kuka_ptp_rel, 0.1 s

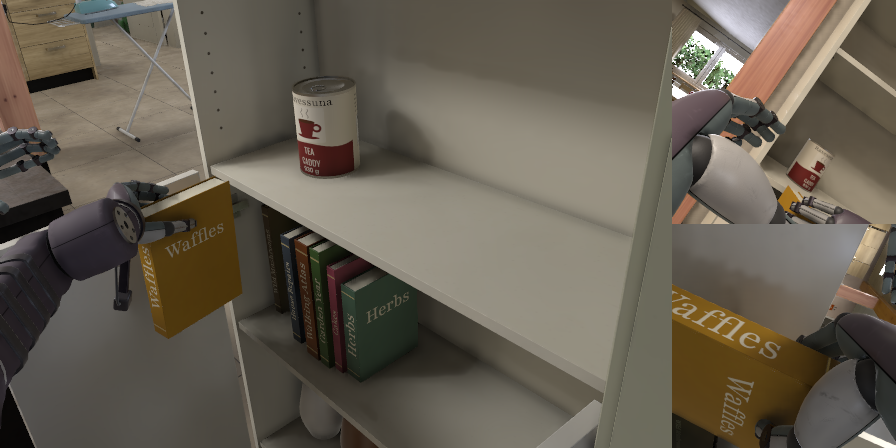R joints 36 -32 58 123 -10 11 -59, 530 -148 323, 82 -44 -37, 47 88 -3, 29, tips 17 20 139, 21 64 141, 4 63 140, -13 62 136, -28 61 120. L joints 4 -2 6 95 86 62 -32, 501 56 421, -13 -99 -4, -90 14 -42, 114, tips 15 24 137, 21 -109 141, 4 -109 141, -13 -110 136, -28 -111 118. Torso joints 270. Camera -274 -501 753, 87 12 -48, 10 -99 -7

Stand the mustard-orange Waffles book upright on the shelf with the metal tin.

R: PTP_REL {A1 0.21, A2 0.97, A3 0.40, A4 -4.21, A5 0.39, A6 3.59, A7 -1.18}
R: GRIP(14.0)
L: PTP_REL {A1 -0.01, A2 -0.01, A3 0.01, A4 -0.06, A5 -0.03, A6 -0.02, A7 0.08}
